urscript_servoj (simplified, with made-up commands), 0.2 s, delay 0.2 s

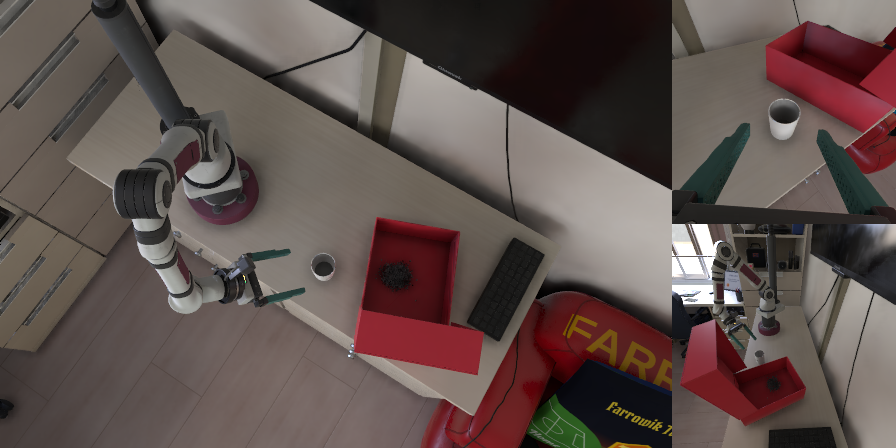R joints 105 35 131 -101 -70 -145, 118 -262 871, 80 10 -60, 12 -99 0, 80. Camera 155 -516 2006, 7 28 -96, 97 -25 0
servoj([1.8277, 0.6050, 2.2806, -1.7649, -1.2265, -2.5317])
rq_move(0)

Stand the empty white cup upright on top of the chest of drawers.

halt
